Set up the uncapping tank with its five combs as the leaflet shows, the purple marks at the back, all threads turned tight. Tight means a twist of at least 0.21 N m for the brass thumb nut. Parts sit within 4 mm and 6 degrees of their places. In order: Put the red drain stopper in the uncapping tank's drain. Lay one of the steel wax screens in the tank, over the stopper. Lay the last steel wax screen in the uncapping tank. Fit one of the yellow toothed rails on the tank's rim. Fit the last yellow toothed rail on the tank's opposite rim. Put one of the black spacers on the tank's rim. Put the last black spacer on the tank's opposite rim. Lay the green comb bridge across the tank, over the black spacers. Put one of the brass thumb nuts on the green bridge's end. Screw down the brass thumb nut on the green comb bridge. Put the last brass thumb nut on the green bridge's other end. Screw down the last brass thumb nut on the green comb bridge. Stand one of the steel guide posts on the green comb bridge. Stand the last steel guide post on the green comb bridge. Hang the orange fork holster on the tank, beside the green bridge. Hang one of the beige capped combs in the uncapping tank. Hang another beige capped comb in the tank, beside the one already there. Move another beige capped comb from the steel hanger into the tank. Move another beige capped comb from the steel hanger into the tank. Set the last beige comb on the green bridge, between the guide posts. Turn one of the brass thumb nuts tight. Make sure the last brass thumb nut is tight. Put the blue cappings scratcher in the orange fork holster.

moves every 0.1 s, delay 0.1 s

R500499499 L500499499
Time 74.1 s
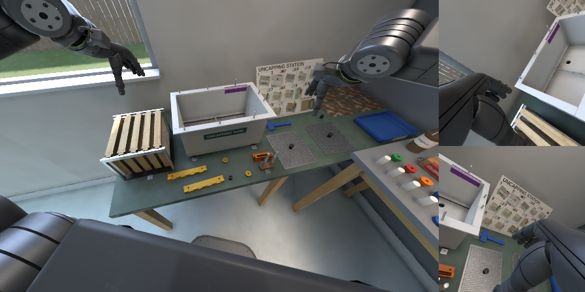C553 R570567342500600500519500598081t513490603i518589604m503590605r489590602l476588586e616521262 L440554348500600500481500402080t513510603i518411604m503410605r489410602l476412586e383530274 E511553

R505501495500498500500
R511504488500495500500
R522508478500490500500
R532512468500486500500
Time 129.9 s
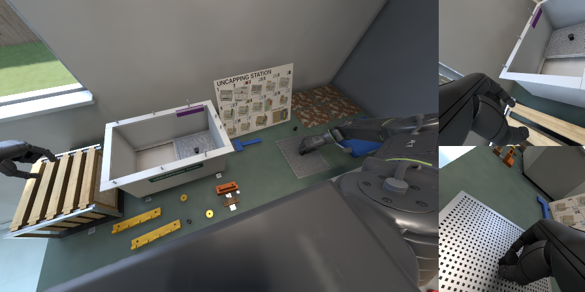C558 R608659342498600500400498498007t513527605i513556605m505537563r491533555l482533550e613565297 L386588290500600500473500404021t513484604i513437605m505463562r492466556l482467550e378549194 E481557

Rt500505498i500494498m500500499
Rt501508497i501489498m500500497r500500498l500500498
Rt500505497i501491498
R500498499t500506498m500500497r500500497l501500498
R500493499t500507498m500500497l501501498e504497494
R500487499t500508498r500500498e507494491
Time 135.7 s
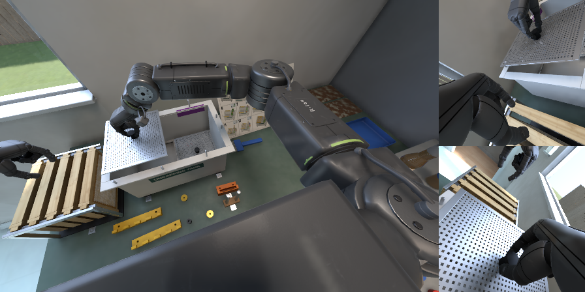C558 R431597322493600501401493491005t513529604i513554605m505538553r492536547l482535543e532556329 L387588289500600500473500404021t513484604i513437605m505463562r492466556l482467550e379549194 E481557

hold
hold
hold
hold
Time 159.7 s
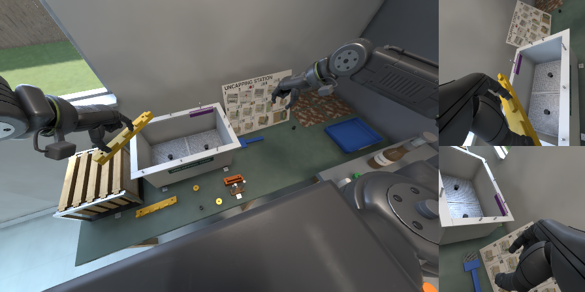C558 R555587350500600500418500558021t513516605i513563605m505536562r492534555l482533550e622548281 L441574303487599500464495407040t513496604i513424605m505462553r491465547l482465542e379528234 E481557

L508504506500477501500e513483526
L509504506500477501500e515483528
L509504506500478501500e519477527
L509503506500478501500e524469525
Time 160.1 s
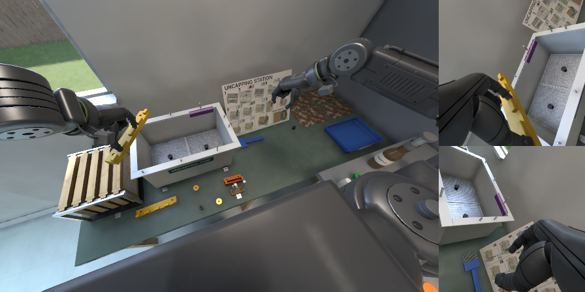C558 R555587350500600500418500558021t513516605i513563605m505536562r492534555l482533550e622548281 L444575305486599496492495400040t513496604i513424605m505462553r491465547l482465542e384521244 E481557

L508504506500477501500e530463524
L508504506500477502500e535461523
L508504506500477502500e539462522
L508504506500478501500e542464519
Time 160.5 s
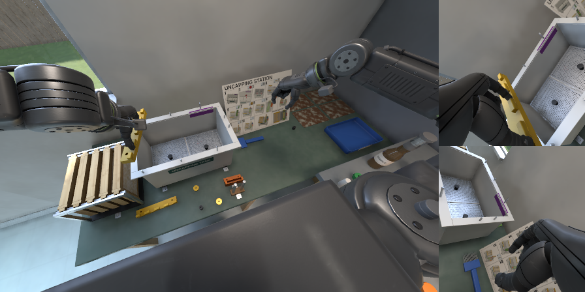C558 R555587350500600500418500558021t513516605i513563605m505536562r492534555l482533550e622548281 L447577308486599491520494402040t513496604i513424605m505462553r491465547l482465542e396507252 E481557

L508504505500477501500e542469519
L507505505500477501500e542474518
L506506505500477502500e541479518
L506507504500478502500e542482517
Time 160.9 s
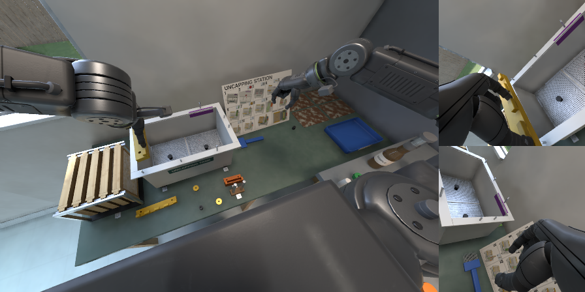C558 R555587350500600500418500558021t513516605i513563605m505536562r492534555l482533550e622548281 L450579310488598487547494412040t513496604i513424605m505462553r491465547l482465542e410497259 E481557

L505508504500478501500e541486516
L504510503500478501500e534493517
L503511503500478501500e527501519
L503513502500478501500e522507520
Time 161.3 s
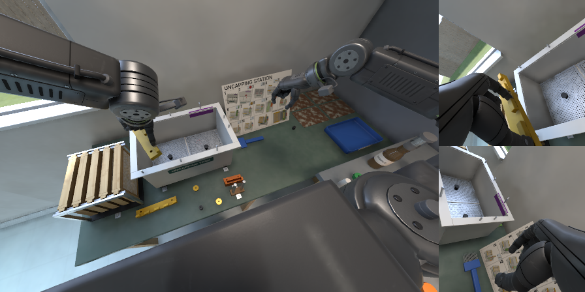C558 R555588350500600500418500558021t513516605i513563605m505536562r492534555l482533550e622548281 L452583312490598483570495428040t513496604i513424605m505462553r491465547l482465542e423494265 E481557

L502514501500477501500e520509520
L501515500499477502500
L501516500499478502500
L500517500499478502500
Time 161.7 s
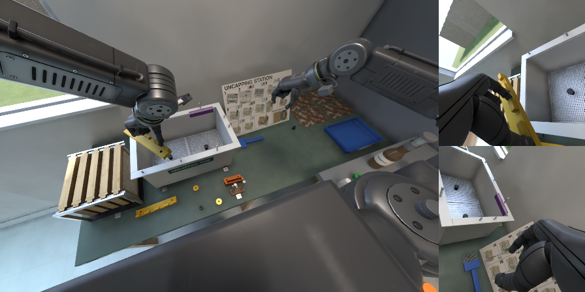C558 R555587350500600500418500558021t513516605i513563605m505536562r492534555l482533550e622548281 L452589313493598480587496451040t513496604i513424605m505462553r491465547l482465542e429498272 E481557

L500518499500478501500e522509515
L499518499500478501500e524507513
L499518498500478501500e516512515
L499518499500478501500e504520517
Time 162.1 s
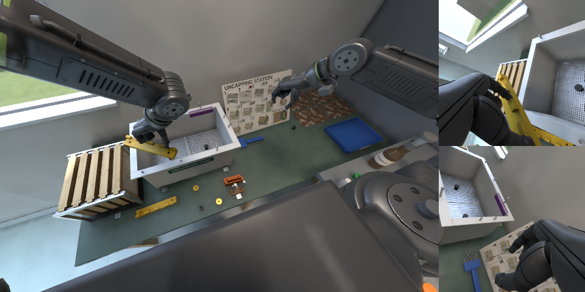C558 R555587350500600500418500558021t513516605i513563605m505536562r492534555l482533550e622548281 L453595313498598478597497477040t513496604i513424605m505462553r491465547l482465542e436501277 E481557

L498519499500477501500e498525518
L498520499500477501500e501523516
L498519498500477501500e506520514
L499519498500478502500e509517513
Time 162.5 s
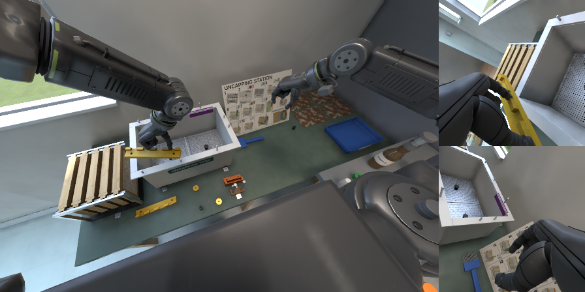C558 R555587350500600500418500558021t513516605i513563605m505536562r492534555l482533550e622548281 L453603313503598478600498506040t513496604i513424605m505462553r491465547l482465542e437509283 E481557

L500519498500478501500e508517512
L499519498500479501500t502486500i501515500r500499500e506518511
L499520499500484501500e502520510
L499520499e499519509
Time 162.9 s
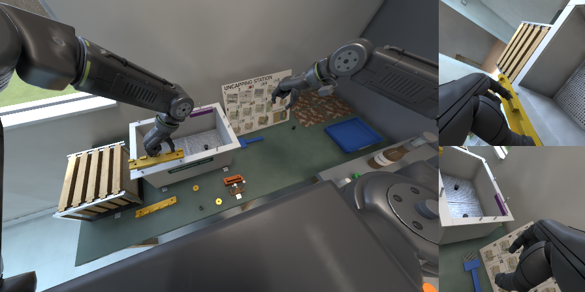C558 R555587350500600500418500558021t513516605i513563605m505536562r492534555l482533550e622548281 L453610313507598479595500531040t514496605i513424605m505462553r491464547l482465542e438515287 E481557

L499514499500497500500
hold
hold
hold
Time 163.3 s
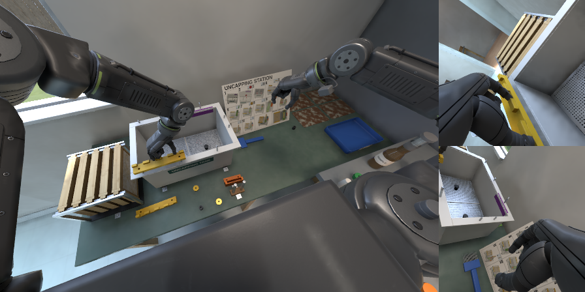C558 R555587350500600500418500558021t513516605i513563605m505536562r492534555l482533550e622548281 L453614313507597479594500534040t514496605i513424605m505462553r491464547l482465542e438519288 E481557

hold
Lt499485499
hold
hold
L498499498
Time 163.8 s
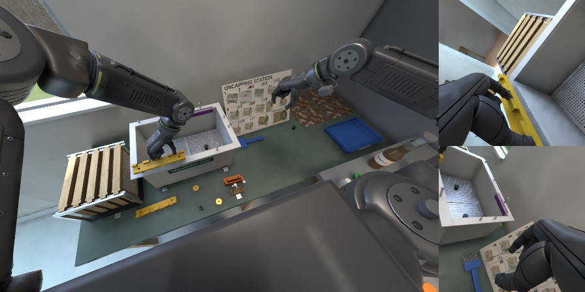C558 R555587350500600500418500558021t513516605i513563605m505536562r492534555l482533550e622548281 L453614313507598479594500534040t513496604i513424605m505462553r491464547l482465542e438518288 E481557

hold
hold
hold
hold
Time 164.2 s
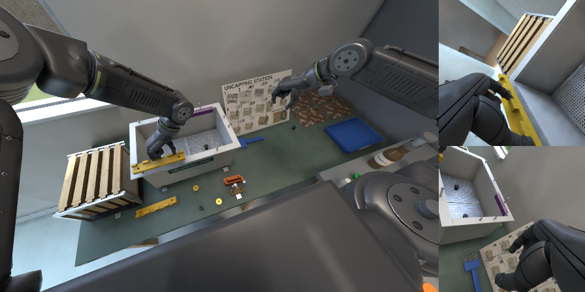C558 R555587350500600500418500558021t513516605i513563605m505536562r492534555l482533550e622548281 L452614313507598479594500534040t513496604i513424605m505462553r491464547l482465542e438518288 E481557

L500499499499499500500
L500499499498499499500
L499500499497500499500e505501501
L499500499497501499500e507500501
L499501499e508501502
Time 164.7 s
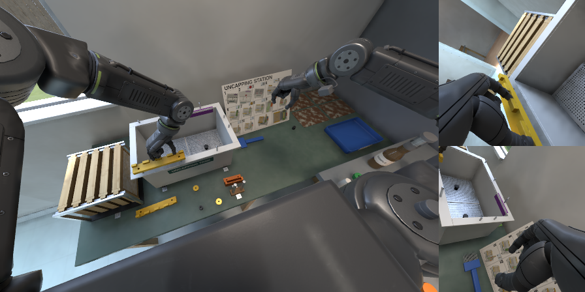C558 R555587350500600500418500558021t513516605i513563605m505536562r492534555l482533550e622548281 L452614313508597476594500534040t513496604i513424605m505462553r491464547l482465542e439519288 E481557

L499502498499500500500e502503502
L499504498
L499505498
L499506499
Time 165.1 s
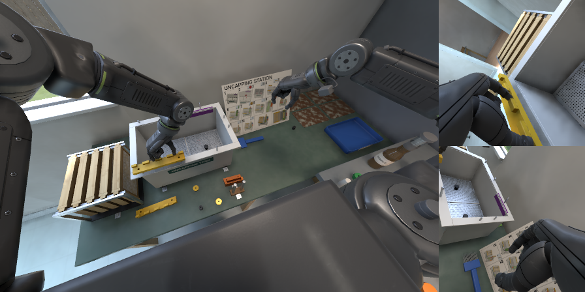C558 R555587350500600500418500558021t513516605i513563605m505536562r492534555l482533550e622548281 L452615312508596475594501534040t513496604i513424605m505462553r491464547l482465542e439520289 E481557

L499506499
L500506499
L500506498e497509503
L500506497
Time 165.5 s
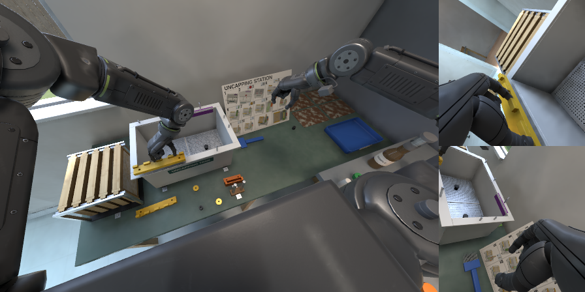C558 R555588350500600500418500558021t513516605i513563605m505536562r492534555l482533550e622548281 L452617313508596475594501534040t513496604i513424605m505462553r491464547l482465542e439522289 E481557

L499505498
L499506499t501486500
L499506499
L499505499
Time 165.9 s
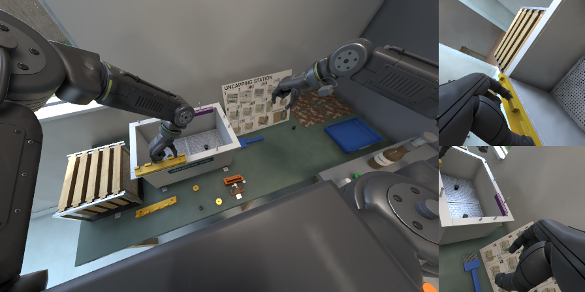C558 R555587350500600500418500558021t513516605i513563605m505536562r492534555l482533550e622548281 L452619313508596475594501534040t513496604i513424605m505462553r491464547l482465542e438524290 E481557

hold
hold
L499499499
hold
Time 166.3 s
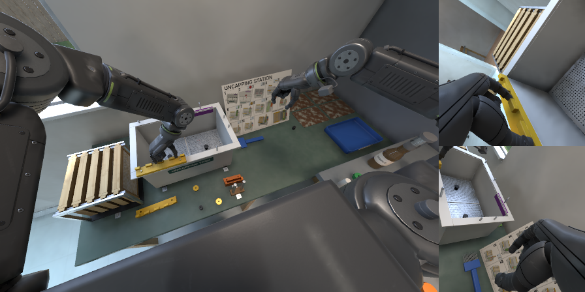C558 R555587350500600500418500558021t513516605i513563605m505536562r492534555l482533550e622548281 L452620313508597475594500534040t513496604i513424605m505462553r491464547l482465542e438524290 E481557

hold
hold
Lt501487500i500512500
Lt501495500i500505500
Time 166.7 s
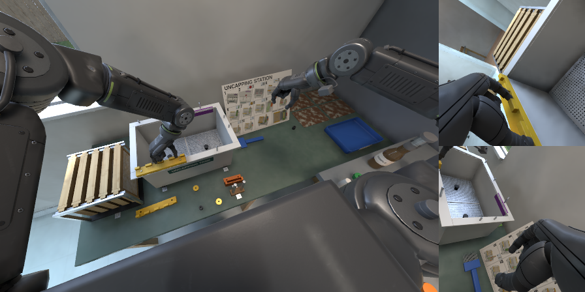C558 R555587350500600500418500558021t513516605i513563605m505536562r492534555l482533550e622548281 L452620313508596475594501534040t513496604i513424605m505462553r491464547l482465542e438524290 E481557

Lt500501500i500499500
Lt500501500
Lt500502500i500498500
Lt500502500i500498500
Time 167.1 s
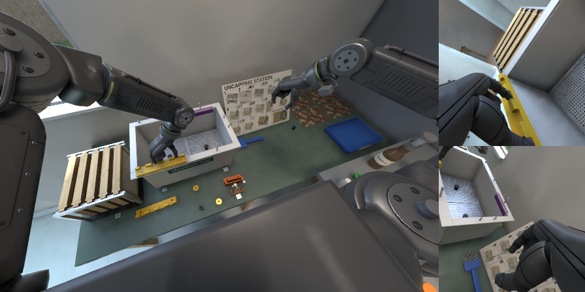C558 R555587350500600500418500558021t513516605i513563605m505536562r492534555l482533550e622548281 L452620313508596475594501534045t513500604i513421605m505462553r491464547l482465542e438524290 E481557

L500500498t500504500i500496500
Lt500504500m500501504r500500503l500501501
Lm500500505r500502505l500502504
Lm500500505r500503504
L499499499m500500505r500501504l501501505
L499493499m500501504r500500504
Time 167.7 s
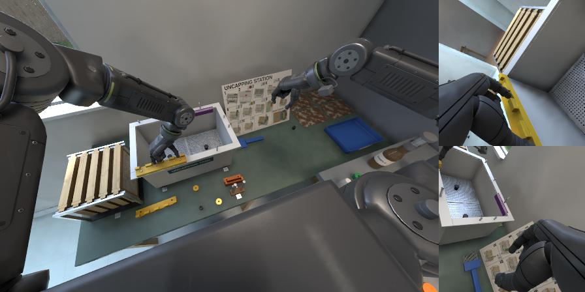C558 R555587350500600500418500558021t513516605i513563605m505536562r492534555l482533550e622548281 L452620313508596475594501534050t512503604i513418605m505462558r491466552l482467546e438524290 E481557

L499485498m500501503l501500503e501489496
L494482496500506499500e495484493
L487483493501513498500m500500501l500500501e485484490
L480488492502519498500e479485489
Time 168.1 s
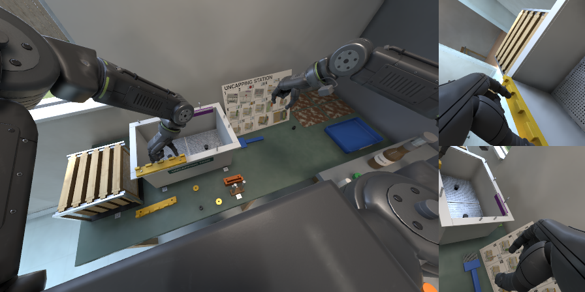C558 R555588350500600500418500558021t513516605i513563605m505536562r492534555l482533550e622548281 L451616312508596475595500530049t513503604i513418605m505464562r491466555l482467549e436519288 E481557

L477493491502521498500e480485488
L476496491502522498500e483484487
L476497490502522497500e484484486
L477496490502522497500e480485485
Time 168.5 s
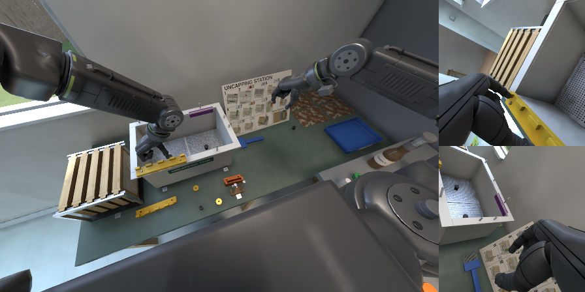C558 R555587350500600500418500558021t513516605i513563605m505536562r492534555l482533550e622548281 L443613309504597476600497504050t513503604i513418605m505463562r491466555l482467550e429513283 E481557

L477495490503522498500e471492484
L477496490503522498500e463498482
L476497490503522498500e464498480
L476497490502522498500e465498478
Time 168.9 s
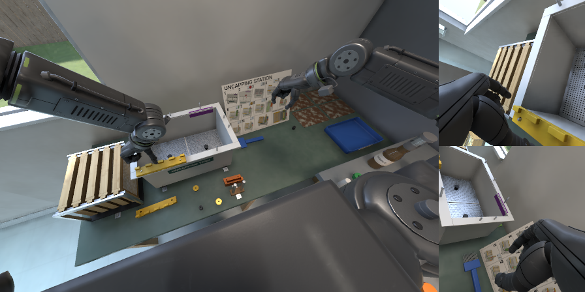C558 R555587350500600500418500558021t513516605i513563605m505536562r492534555l482533550e622548281 L435612306501598478597494477050t513503604i513418605m505463562r491466555l482467550e418511277 E481557

L476496490502522498500e468496476
L477496490503522498500e467498474
L476496490503522498500e461504469
L476496490503522498500e454512463
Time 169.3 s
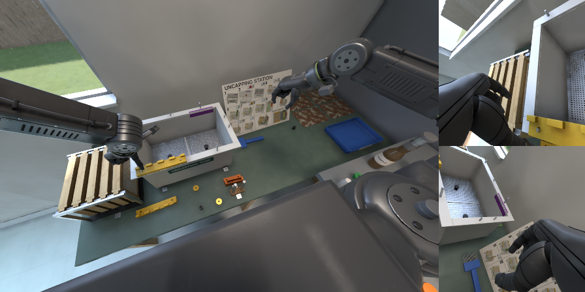C558 R555587350500600500418500558021t513516605i513563605m505536562r492534555l482533550e622548281 L426611303498598481587493451050t513503604i513418605m505463562r491466555l482467550e405510267 E481557

L476497490502522498500e450520457
L476497490502522497500e451525451
L476497490502522497500e454528446
L476496490503522498500e458531441
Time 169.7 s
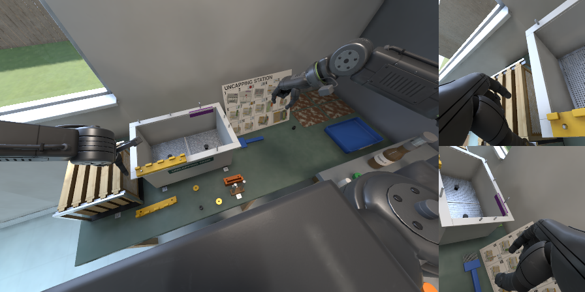C558 R555587350500600500418500558021t513516605i513563605m505536562r492534555l482533550e622548281 L418609300496599485569491428050t513503604i513418605m505463562r491466555l482467550e388518250 E481557

L476496490503522498500e464535437
L476497490503522498500e471537435
L476497490503522498500e478540434
L476497490503522498500e485543435
